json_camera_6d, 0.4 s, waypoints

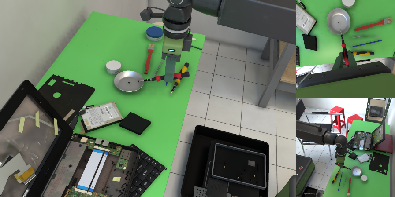R 61 -68 896, -5 68 73, 17 -71 68, 18. Camera 674, 6 -68 -73
{"arm": {"position": [0.061, -0.068, 0.896], "rotation": [-0.984, -0.155, 0.083, 0.170, -0.714, 0.679], "gripper": 0.018}}

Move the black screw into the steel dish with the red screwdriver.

{"arm": {"position": [0.072, -0.066, 0.895], "rotation": [-0.985, -0.133, 0.107, 0.170, -0.718, 0.675], "gripper": 0.016}}
